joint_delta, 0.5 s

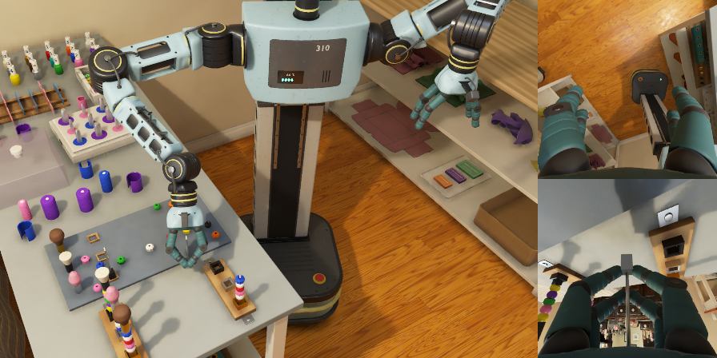R joints 92 74 -116 115 48 -45 -31, 526 -319 74, 57 1 -82, -4 100 -1, 10, tips 18 -13 130, 19 13 131, -19 5 128, -19 -7 127. L joints -9 130 31 111 -47 90 -54, 386 276 361, 0 0 -100, 0 -100 0, 112, tips 19 66 131, 19 -66 131, -19 -66 131, -19 66 131. Torso joints 693. Base. Camera 1333 -246 1076, -73 10 -68, 10 99 4

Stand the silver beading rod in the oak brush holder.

R510355496395652598280490t500510496i500484493m500493496r500506497 L501499499502499499501500 T501 B500500500
